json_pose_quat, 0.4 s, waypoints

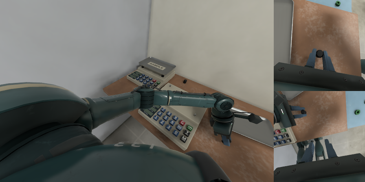R 312 -261 213, 1 0 -100, -20 -98 0, 34. L 441 -222 43, -13 -57 -81, -98 21 1, 20. Base. Camera 98 44 495, 60 39 -70, 55 -84 0
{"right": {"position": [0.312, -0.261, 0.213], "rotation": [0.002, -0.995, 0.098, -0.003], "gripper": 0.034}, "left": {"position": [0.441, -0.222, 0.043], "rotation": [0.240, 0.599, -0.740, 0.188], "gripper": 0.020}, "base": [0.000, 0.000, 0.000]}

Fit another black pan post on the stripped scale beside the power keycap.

{"right": {"position": [0.312, -0.260, 0.214]}, "left": {"position": [0.461, -0.124, 0.104], "rotation": [0.268, 0.463, -0.833, 0.144], "gripper": 0.010}}
